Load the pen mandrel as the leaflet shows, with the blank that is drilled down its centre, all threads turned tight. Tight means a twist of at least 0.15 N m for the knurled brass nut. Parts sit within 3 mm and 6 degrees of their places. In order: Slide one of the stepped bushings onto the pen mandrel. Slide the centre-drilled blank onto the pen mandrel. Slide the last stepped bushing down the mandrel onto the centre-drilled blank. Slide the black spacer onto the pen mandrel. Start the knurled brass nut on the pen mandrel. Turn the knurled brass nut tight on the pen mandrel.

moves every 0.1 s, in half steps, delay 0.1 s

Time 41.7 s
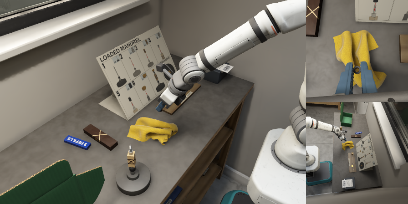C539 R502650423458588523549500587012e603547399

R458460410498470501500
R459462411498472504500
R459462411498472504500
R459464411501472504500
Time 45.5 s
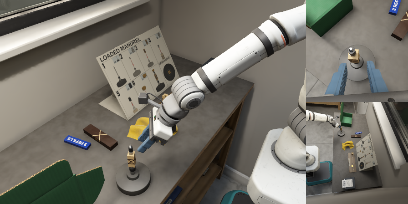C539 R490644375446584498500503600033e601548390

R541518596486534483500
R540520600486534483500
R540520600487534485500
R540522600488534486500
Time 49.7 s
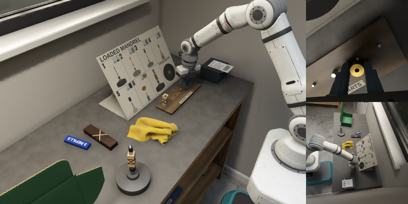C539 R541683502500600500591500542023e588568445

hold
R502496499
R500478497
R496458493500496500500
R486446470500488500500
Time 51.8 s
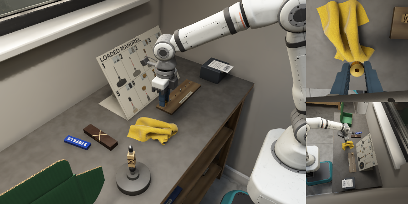C539 R507648428500600501548499587023e590552406

R458470410498480501500
R458470410500480500500
R459472411500478500500
R461474413497478500500
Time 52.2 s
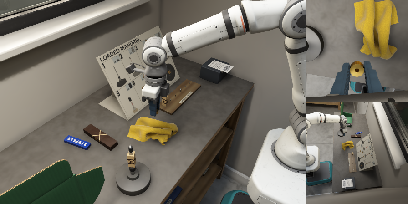C539 R498642408500600501534499594023e586553400

R461476413497480500500
R459476414500482500500
R460480416500482500500
R462482417498482501500
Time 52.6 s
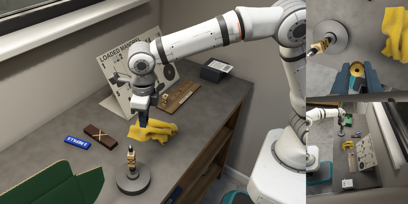C539 R489636389500600500520500598023e580556393

R466486422498482501500
R473492437500486500500
R480498454500490500500
R489500478498494501500
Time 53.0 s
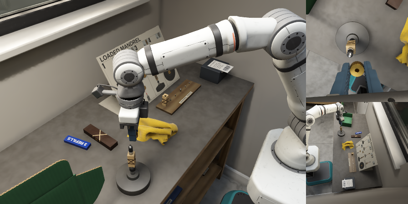C539 R482634374500600500508500600023e574561387

hold
hold
hold
hold
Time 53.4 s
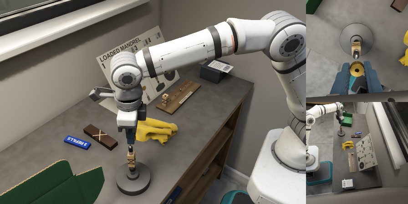C539 R482634372500600500506500600023e573562386

R496510498
R493520498
R492526499
R494522500
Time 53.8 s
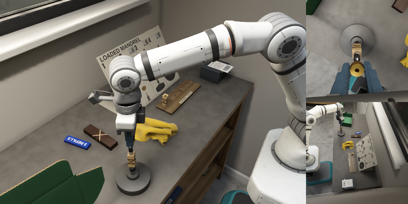C539 R481637372500600500506500600023e572562386

R497516500
R500514500
R500512500
R502510499
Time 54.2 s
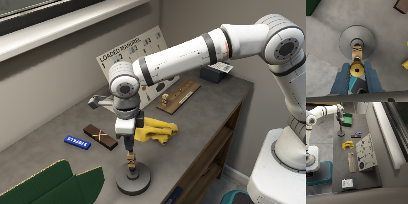C539 R480641372500600500506500600023e570563385

R502506499
hold
hold
R502506499500514500500
R502506499500532500500
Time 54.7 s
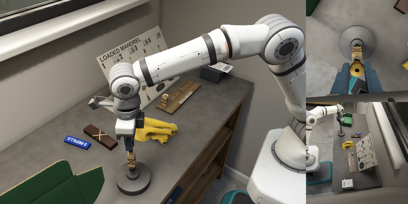C539 R480641372499600500507500600023e570563385

R502506499499566498500
R502506499499596498500
R502506499500612500500
R502506499500614500500
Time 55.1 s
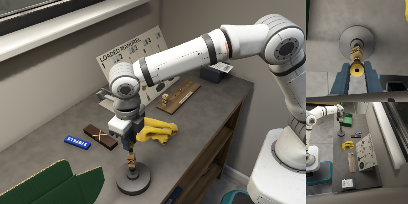C539 R480641372499600500559500581023e570563385

R500506497500614500500
R500504497500614500500
R500504497498616501500
R500504497498616501500
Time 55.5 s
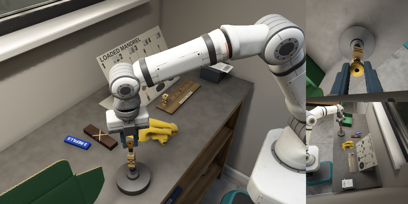C539 R480641372500600500600500509023e570564385

R500504497498614501500
R499504498500614500500
R499504498500614500500
R499504498498614501500
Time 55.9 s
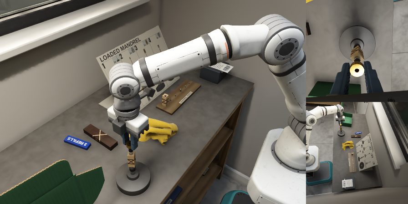C539 R480641372500600500572500430023e570564385

R499504498498616501500
R499504498500616500500
R497504500500614500500
R497504500501614502500
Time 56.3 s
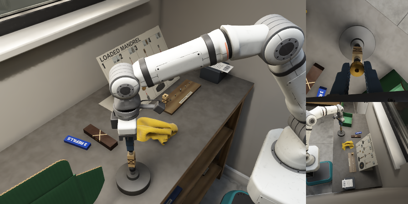C539 R480641372500600500494500400023e570564385

R497502500501616502500
R497502500501616502500
R497502500501614502500
R498502501501614502500
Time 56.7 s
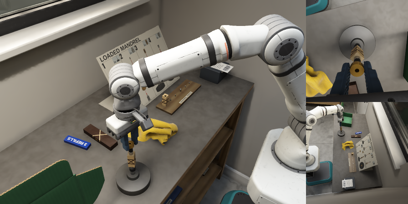C539 R480642372500600500421500439023e570564385

R498502501500614500500
R498502501500614500500
R498502501501616502500
R498502501501616502500
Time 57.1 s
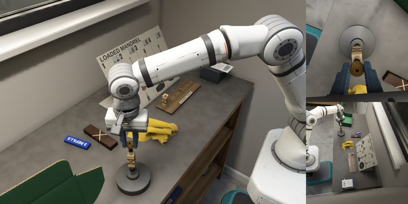C539 R480642371501600500402501520023e570564385

R500502500501614502500
R500502500501606502500
R500502500501566502500
hold
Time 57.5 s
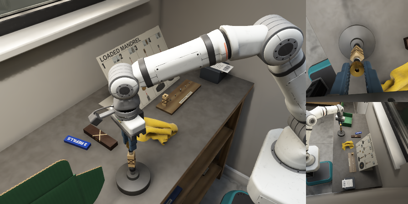C539 R480642372500600500446500584023e570564385

R500502500500504500500
hold
R500502500500498500510
R500502500500486500508
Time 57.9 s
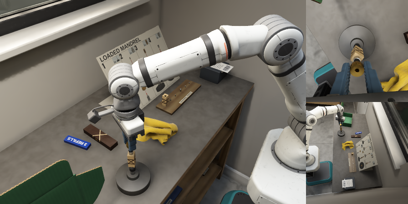C539 R480642372500600500450500586023e570564385

R500502500500468500500
R500500500500432500500
R502498499500402500500
R502498499500390500500
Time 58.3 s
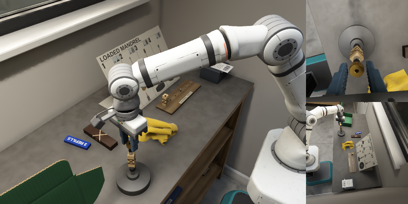C539 R480642372500600500422500562031e570564385

R500500500500388500500
R501500502500386500500
R501500502500386500500
R500500500500386500500
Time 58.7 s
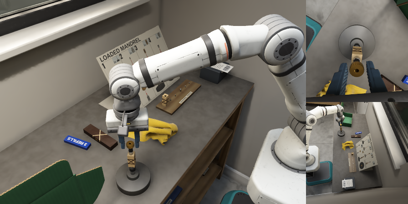C539 R480642372500600500402500482031e570564385

R500500500502386499500
R500500500502388499500
R500498500499388498500
R500498500499386498500
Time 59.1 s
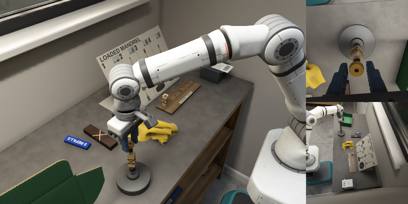C539 R480642372500600500449500414031e570564385

R500500500500386500500
R500500500500386500500
R500500500500386500500
R500500500500388500500
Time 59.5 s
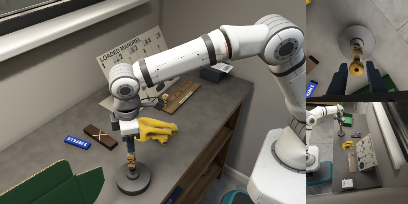C539 R480642372500600500532500405031e570564385

R500500500502388499500
R500500500502386499500
R500500500500386500500
R500500500500386500500
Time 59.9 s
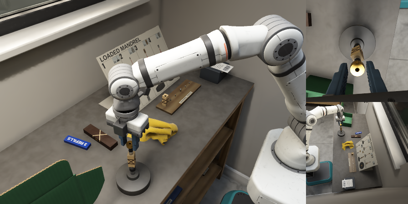C539 R480642372500600500593500462031e570564385

R503498500500386500500
R502500499500388500500
R500500500500388500500
R500500500500386500500
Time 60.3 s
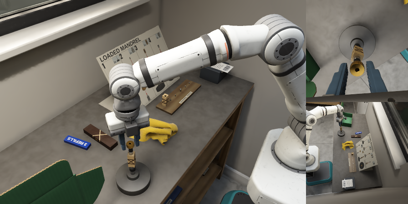C539 R480642372500600500589500545031e570564385

R500500500500386500500
R500498500500386500500
R500498500500394500500
R500500500500434500500
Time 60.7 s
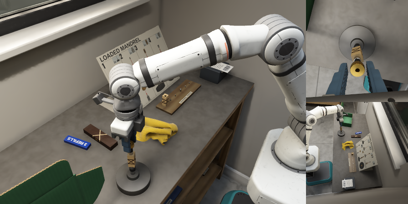C539 R480642372500600500525500597031e570564385

hold
hold
hold
R500500500500514500469
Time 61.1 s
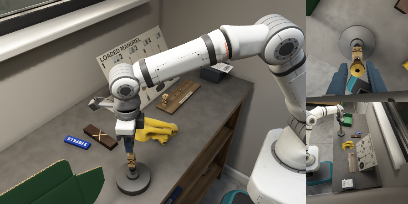C539 R480642372500600500506500600031e570564385

R500500500500532500500
R500500500500566500500
R500498500500596500500
R502498499500610500500
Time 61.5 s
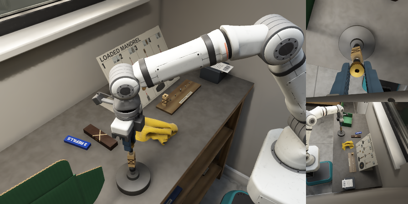C539 R480642372500600500541500591023e570564385

R502498499500614500500
R500498497500614500500
R500498497500614500500
R500498497498614501500
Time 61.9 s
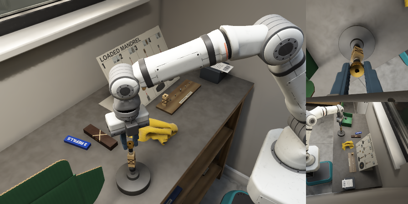C539 R480642372500600500596500529022e570564385

R500498497501614502500
R499500498500612500500
R499500498498612501500
R499500498500614503500
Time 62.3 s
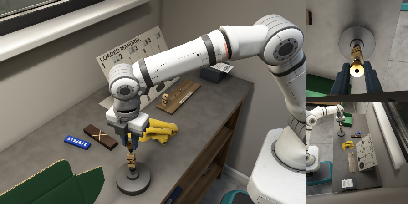C539 R480642372500600500585500447022e570564385

R499500498501614502500
R499500498501614502500
R499500498500614503500
R497500500500614503500
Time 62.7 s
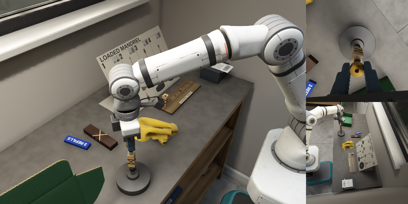C539 R480642372500600500515500401022e570564385

R497500500501614502500
R497500500500612500500
R497500500501612502500
R497500500501614502500
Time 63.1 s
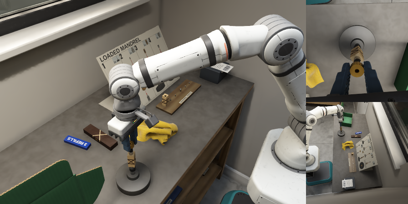C539 R480642372501600500435500424022e570564385

R498500501501614502500
R498500501501614502500
R498500501501614502500
R498500501500614500500
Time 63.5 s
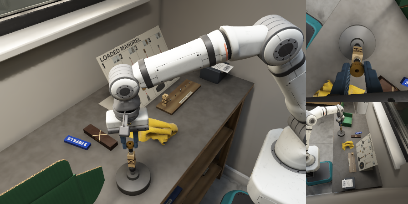C539 R480642372501600500400501499022e570564385

R500500500501614502500
R500500500501614502500
R500500500500604503500
R500500500501566502500
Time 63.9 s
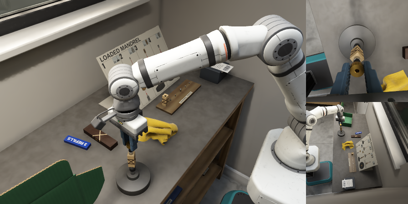C539 R480642372501600500434500575022e570564385

R500500500500524500500
hold
hold
R500500500500486500510
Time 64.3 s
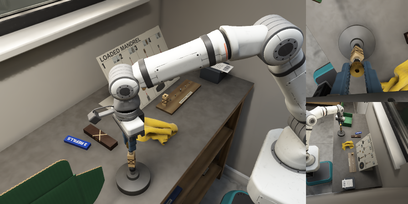C539 R480642372500600500449500586022e570564385

R500500500500466500509
R500500500500434500500
R500500500500404500500
R500498500500390500500
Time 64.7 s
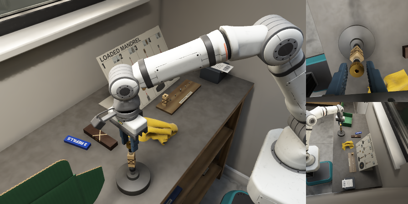C539 R480642372500600500422500562031e570564385

R500498500500386500500
R500500500500386500500
R503500500500386500500
R503500500502386499500
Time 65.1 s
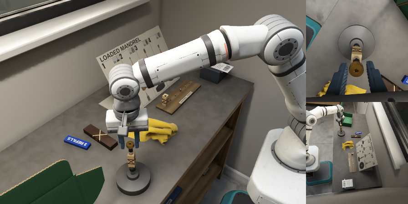C539 R480642372500600500402500482031e570564385

R500498500502388499500
R499500498499388498500
R500500500499386498500
R501500502500386500500
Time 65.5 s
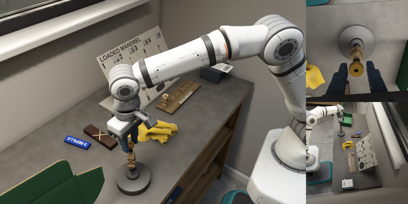C539 R480642371500600500449500414031e570564385

R500500500500386500500
R500500500500386500500
R500500500500388500500
R500498500502388499500
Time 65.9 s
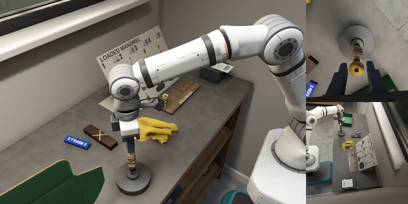C539 R480642372500600500532500405031e570564385

R500498500502386499500
R500500500500386500500
R500500500500386500500
R500500500500388500500
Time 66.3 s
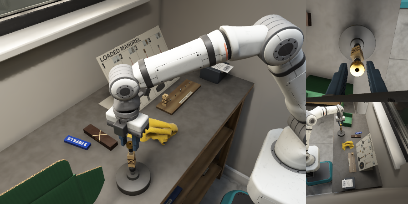C539 R480642372500600500593500462031e570564385

R500500500500388500500
R501500502500386500500
R500498500500386500500
R500500500500386500500
